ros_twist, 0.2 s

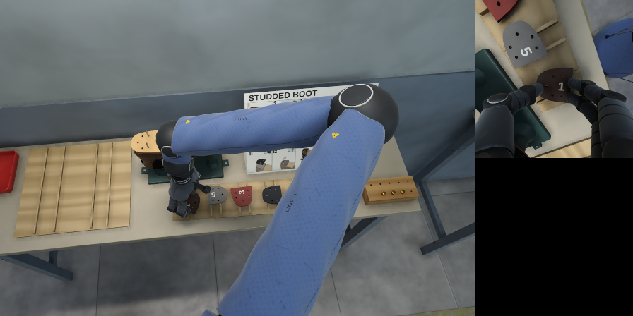R 617 -229 819, 0 1 -100, -86 51 0, 44, tips 0 -31 176, 15 35 178, -15 35 178. Base. Camera 197 -319 1898, 45 -7 -89, -12 -99 2

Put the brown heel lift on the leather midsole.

twist: {linear: {x: 0.001, y: -0.001, z: 0.058}, angular: {x: 0.00, y: 0.00, z: 0.00}}
gripper: {position: 0.029}
thumb: {thumb_x: 0.000, thumb_y: 0.000, thumb_z: 0.000}
index: {index_x: 0.000, index_y: 0.000, index_z: 0.000}
middle: {middle_x: 0.000, middle_y: 0.000, middle_z: 0.000}
cmd_vel: {linear: {x: 0.000, y: 0.000}, angular: {z: 0.00}}
